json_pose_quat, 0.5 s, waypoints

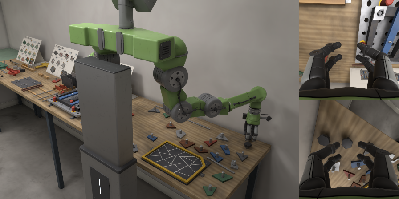R 556 -411 83, -1 0 -100, -88 -47 1, 43, tips 19 -30 146, 18 30 146, -18 30 146, -18 -30 146. L 276 551 156, -1 0 -100, 2 100 0, 39, tips 18 27 146, 18 -28 146, -18 -27 146, -18 27 146. Base. Camera -758 -808 873, 69 59 -41, 65 -76 0
{"right": {"position": [0.556, -0.411, 0.083], "rotation": [0.003, 0.858, -0.514, -0.005], "gripper": 0.043, "thumb": [0.019, -0.030, 0.146], "index": [0.018, 0.030, 0.146], "middle": [-0.018, 0.030, 0.146], "ring": [-0.018, -0.030, 0.146]}, "left": {"position": [0.276, 0.551, 0.156], "rotation": [0.003, -0.011, -1.000, 0.001], "gripper": 0.039, "thumb": [0.018, 0.027, 0.146], "index": [0.018, -0.028, 0.146], "middle": [-0.018, -0.027, 0.146], "ring": [-0.018, 0.027, 0.146]}, "base": [0.000, 0.000, 0.000]}

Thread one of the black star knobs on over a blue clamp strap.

{"right": {"position": [0.559, -0.411, 0.069], "rotation": [0.002, 0.875, -0.485, -0.001], "gripper": 0.044, "index": [0.018, 0.029, 0.146], "ring": [-0.018, -0.029, 0.146]}, "left": {"position": [0.276, 0.551, 0.155], "gripper": 0.038, "ring": [-0.018, 0.026, 0.146]}}
